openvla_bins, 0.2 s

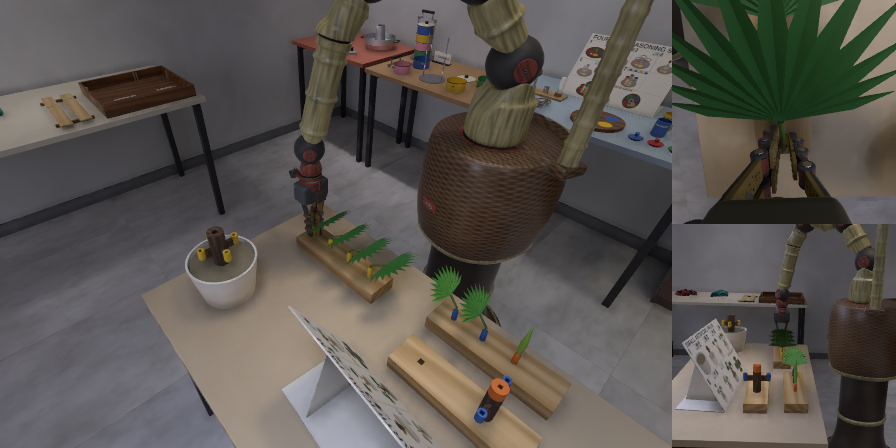R -72 15 1177, 0 77 63, -73 43 -53, 12. Camera 827, 0 -77 -64

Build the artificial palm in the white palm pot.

128 116 118 128 128 128 14
